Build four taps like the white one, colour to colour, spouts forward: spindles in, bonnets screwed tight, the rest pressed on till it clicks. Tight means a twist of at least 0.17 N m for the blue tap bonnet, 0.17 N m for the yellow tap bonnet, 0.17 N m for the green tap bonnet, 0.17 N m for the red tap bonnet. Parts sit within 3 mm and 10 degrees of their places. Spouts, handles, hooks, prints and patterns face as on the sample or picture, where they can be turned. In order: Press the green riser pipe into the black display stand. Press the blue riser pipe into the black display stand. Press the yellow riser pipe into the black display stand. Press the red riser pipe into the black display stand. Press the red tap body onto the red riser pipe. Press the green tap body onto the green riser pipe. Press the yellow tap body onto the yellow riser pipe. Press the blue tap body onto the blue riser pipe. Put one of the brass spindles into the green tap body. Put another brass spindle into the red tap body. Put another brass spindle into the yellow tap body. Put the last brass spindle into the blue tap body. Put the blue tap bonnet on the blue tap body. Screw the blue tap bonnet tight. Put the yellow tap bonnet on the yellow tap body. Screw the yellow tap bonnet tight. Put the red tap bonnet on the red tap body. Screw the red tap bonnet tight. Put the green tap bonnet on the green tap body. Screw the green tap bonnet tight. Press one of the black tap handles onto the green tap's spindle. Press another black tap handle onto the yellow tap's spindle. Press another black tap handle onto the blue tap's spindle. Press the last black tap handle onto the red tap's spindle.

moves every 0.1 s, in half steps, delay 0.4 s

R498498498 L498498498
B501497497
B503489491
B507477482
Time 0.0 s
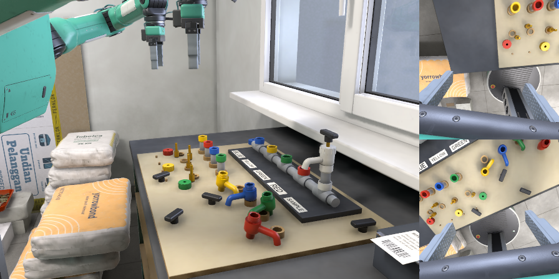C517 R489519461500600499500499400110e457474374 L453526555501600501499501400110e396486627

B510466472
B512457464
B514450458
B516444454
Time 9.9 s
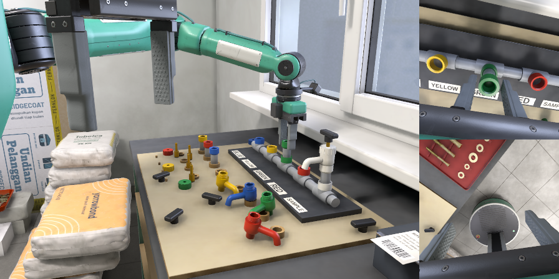C517 R480518331500600499459499409110e415474264 L550574484501600501528501404038e465497520

L389518548
L391522548
L395524544500500502500e400538537
L402526541e407538527
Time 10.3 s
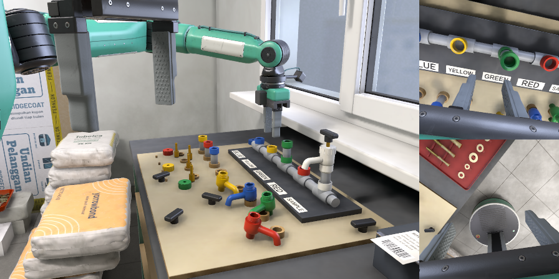C517 R480518331500600499459499409110e415474264 L537567490502600501528501404041e452500530

L421526533e422530519
L441524526
L464518515
L483512504
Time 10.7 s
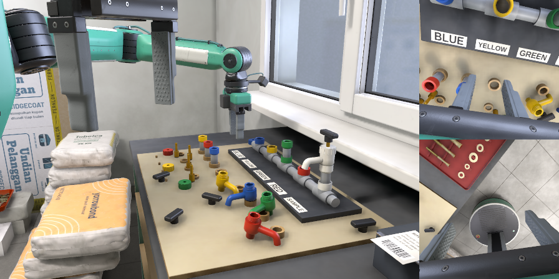C517 R480518331500600499459499409110e415474264 L513572501501600500528500404041e429508541

hold
hold
hold
L496520500
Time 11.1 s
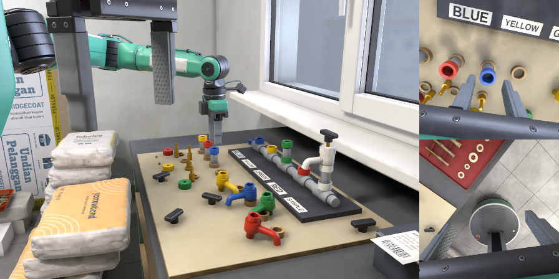C517 R480518331500600499459499409110e415474264 L500578507501600500528500404041e415513544

L496540500500502500500
L498536500
L498522500
L496510500
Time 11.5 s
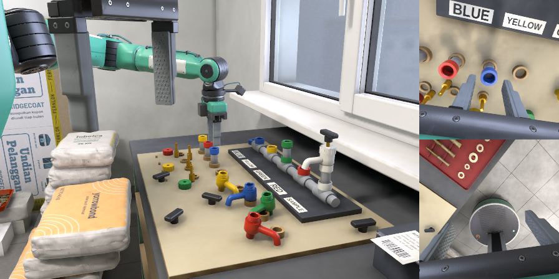C517 R480519331500600499459499409110e415474264 L500578507500600500528500404041e414513544

L496502500500500500460
L498498500500500500460
L498498500500500500469
hold
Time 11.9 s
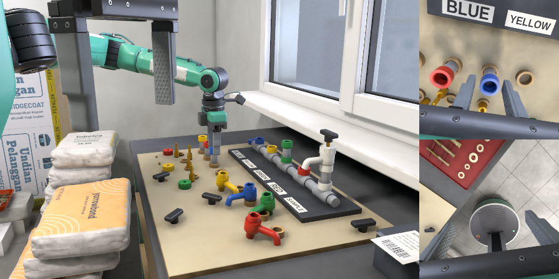C517 R480519331500600499459499409110e415474264 L500586507500600500527500404041e416512544

L498492498
L500468500
L506442503e498508500
L530426519e514504497
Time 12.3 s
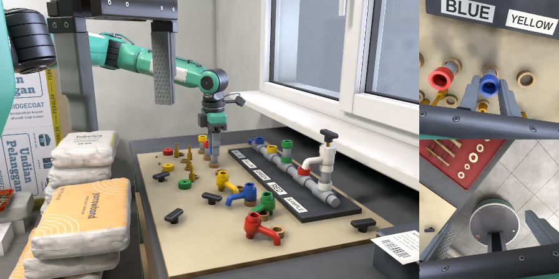C517 R480519331500600499459499409110e415474264 L500587507500600500527500404028e416512544

L559422538500500500500e543492492
L583438552e568480486
L595456559
L597470560
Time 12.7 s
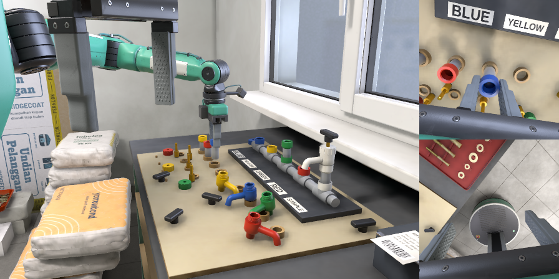C517 R480519331500600499459499409110e415474264 L501578508500600500527500404028e415512544

L591480559
L576488549
L559496538
L534504523
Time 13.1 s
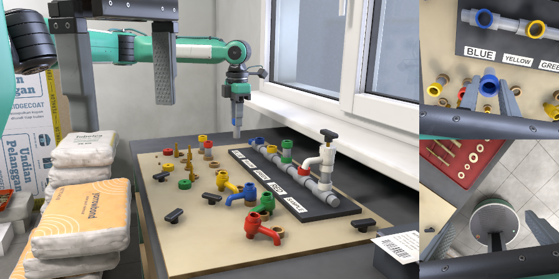C517 R480519331500600499459499409110e415474264 L520566520499600499528499404028e427509542

L513508511
L502504504
hold
hold
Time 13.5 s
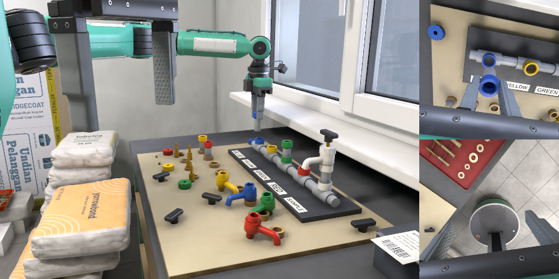C517 R480519331500600499459499409110e415474264 L536565530499600499528500404028e442503536

hold
L498508496502500500500
L499520494
L496526496502500498500
L496528500
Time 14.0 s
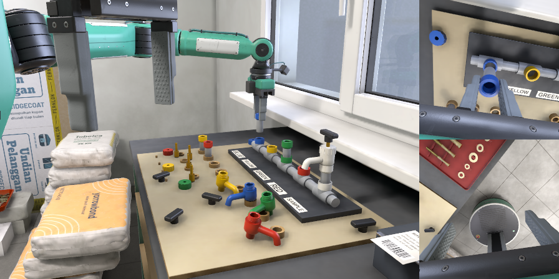C517 R480518331500600499459499409110e415474264 L537566531500600500527500404028e444503535

L496528500
L498530500
L498536500
L496540500
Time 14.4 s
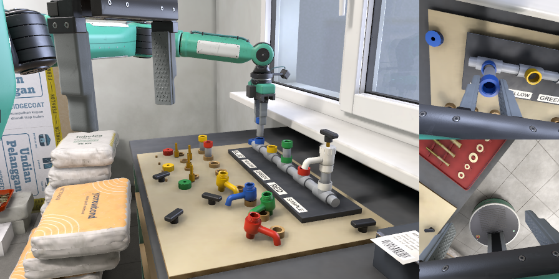C517 R480519331500600499459499409110e415474264 L538570530500600501527501404028e444503535

L496544500
hold
hold
hold
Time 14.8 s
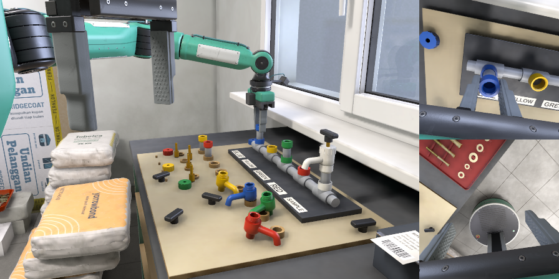C517 R480518331500600499459500409110e415474264 L538575530501600501528501404028e446503534

L498518500500500502500
L498502498500500500511
L498498498
L498496498
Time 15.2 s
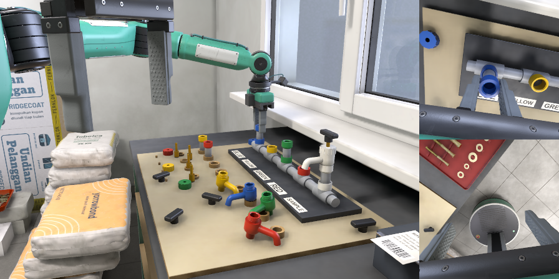C517 R479519331500600500459500409110e415474265 L537576530502600502529501404028e446503534

L494492497
L492488497
L494472497
L492456499
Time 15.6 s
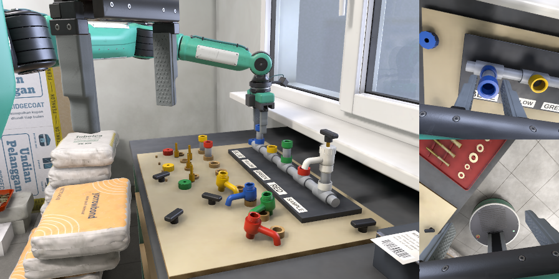C517 R481519331500600499459499409110e415474264 L538577530502600502528501404039e445503535

L470456503
L441468510498500500500
L412486518498500502500e421532529
L393506522e409542529
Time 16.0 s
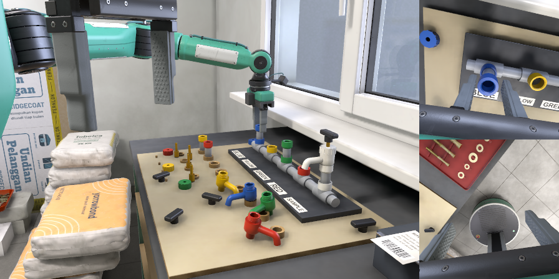C517 R480518331500600499459499409110e415474264 L537574530502600502529501404039e444503535

L389520522498500502500e401540525
L391524524e400532518
L400524520498502502500e408528511
L410524517e421526504
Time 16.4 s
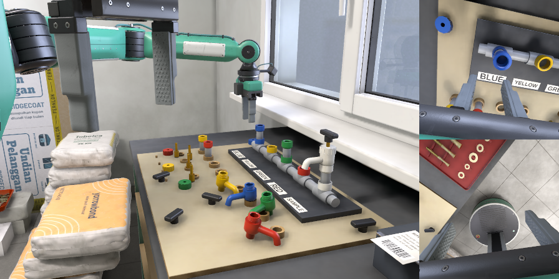C517 R480519331500600499459499409110e415474264 L526567532501600501529501404039e431507541

L428524515
L447524511
L469518505
L486510501
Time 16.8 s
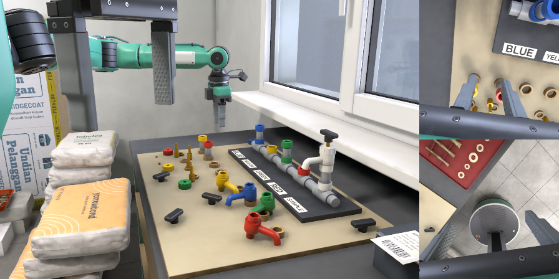C517 R480518331500600499459499409110e415474264 L502572538501600500528500404039e408515545

L496504500
hold
hold
hold
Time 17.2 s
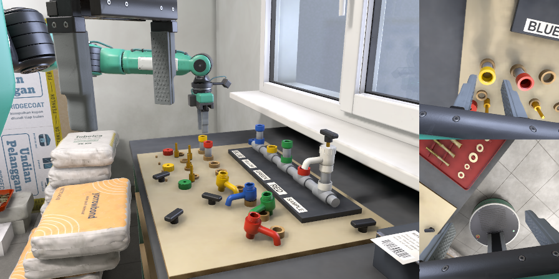C517 R480518331500600499459499409110e415474264 L491578540501600500528500404039e397518545

L498518502
L498538504
L498536504
L498522500e508508499
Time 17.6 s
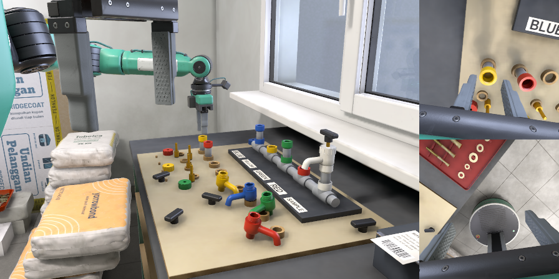C517 R480519331500600499459499409110e415474264 L490579540500600500528500404039e397518545

L496508498
L496502500500500500461
hold
hold
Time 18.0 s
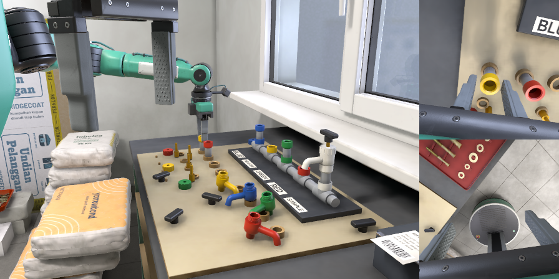C517 R480519331500600499459499409110e415474264 L491585541500600500528500404039e398518545

hold
L498492498
L500468498
L509440493
L537426473e538488502
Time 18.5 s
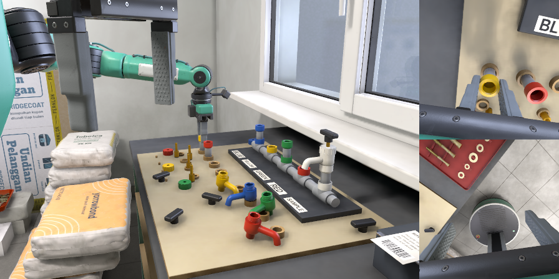C517 R480519331500600499459499409110e415474264 L490586541500600500528500404029e398519545

L569428454e576484499
L592444441e605474494
L603462436e616464487
L605474434e617460479
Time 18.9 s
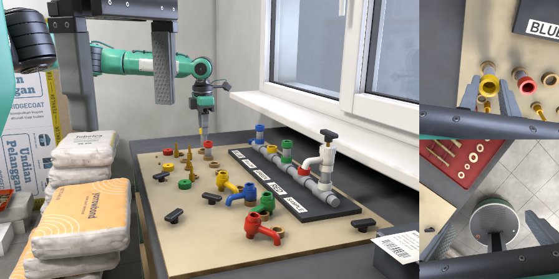C517 R480518331500600499459499409110e415474264 L492578540500600500528500404029e398518545

L605478432
L603480434
L598486437
L584492446
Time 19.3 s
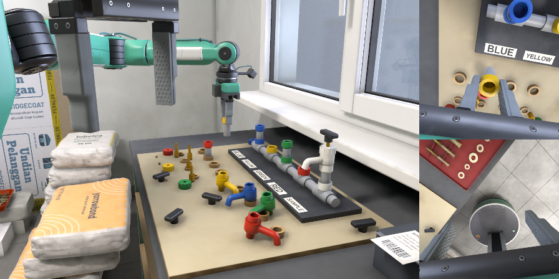C517 R480519331500600499459499409110e415474264 L513567527499600500528500404029e418512544

L562498458
L537502475
L515506489
hold
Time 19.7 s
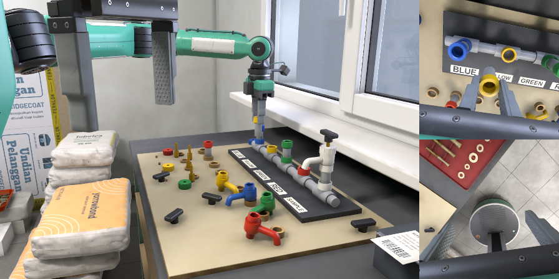C517 R480519331500600499459499409110e415474264 L536565512499600500528500404029e443503536

hold
hold
hold
L498508498502500500500
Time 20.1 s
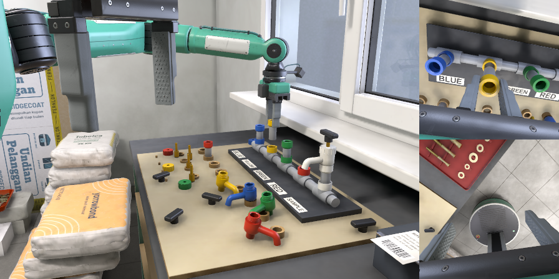C517 R480519331500600499459499409110e415474264 L544566508500600500528500404029e453500530

L496520498
L496526498502500500500
L496526498
L498528500
L498530500e509496489
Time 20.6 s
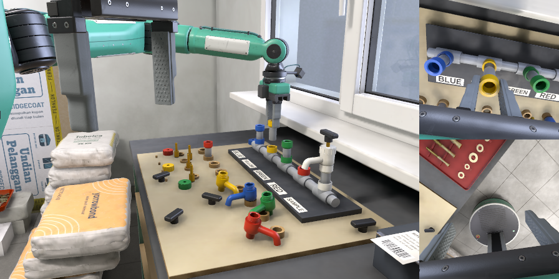C517 R480519331500600499459499409110e415474264 L544567507500600500528500404029e453500530

L498534500e513496491
L498536500
L498540502
hold
